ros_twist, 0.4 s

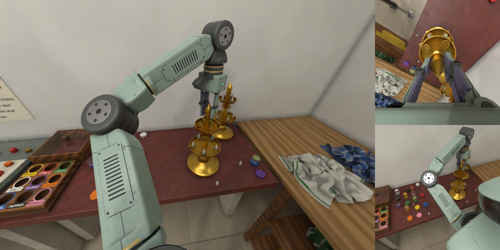R 615 -268 321, 0 0 -100, 94 35 0, 29. Base. Camera 238 -32 566, 76 -29 -58, -36 -93 0

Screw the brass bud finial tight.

twist: {linear: {x: 0.002, y: -0.001, z: 0.000}, angular: {x: 0.00, y: 0.00, z: -0.01}}
gripper: {position: 0.039}
cmd_vel: {linear: {x: 0.000, y: 0.000}, angular: {z: 0.000}}
